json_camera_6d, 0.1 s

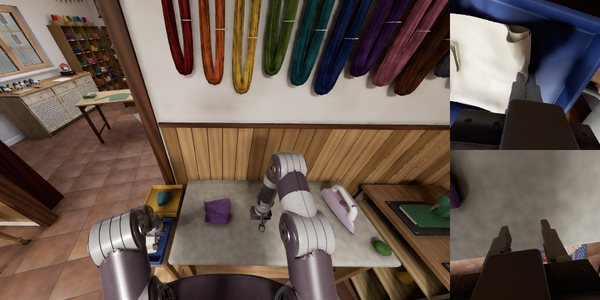R 174 382 802, -1 75 66, 100 1 1, 50. L -399 511 889, -23 71 67, 97 10 23, 5. Base. Camera 1781, 1 -78 -63
{"right": {"position": [0.174, 0.382, 0.802], "rotation": [0.002, -0.660, 0.751, 1.000, 0.009, 0.005], "gripper": 0.050}, "left": {"position": [-0.399, 0.511, 0.889], "rotation": [-0.100, -0.697, 0.710, 0.968, 0.097, 0.231], "gripper": 0.005}, "base": [0.000, 0.000, 0.000]}

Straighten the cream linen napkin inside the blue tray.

{"right": {"position": [0.174, 0.382, 0.802], "rotation": [0.002, -0.660, 0.751, 1.000, 0.008, 0.005], "gripper": 0.050}, "left": {"position": [-0.392, 0.512, 0.891], "rotation": [-0.099, -0.699, 0.708, 0.969, 0.095, 0.229], "gripper": 0.005}, "base": [0.000, 0.000, 0.000]}
